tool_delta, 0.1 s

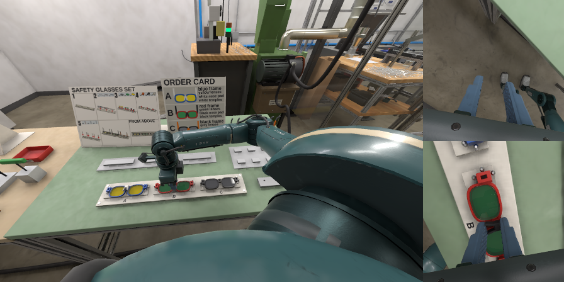R -145 486 295, -2 100 -1, -9 0 100, 21. L -525 393 43, 0 100 1, 82 0 57, 32. Base. Head -40 42. Camera 524, 0 67 74, 100 0 0

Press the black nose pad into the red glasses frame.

R500500501500500500515 L500500500 B500500500
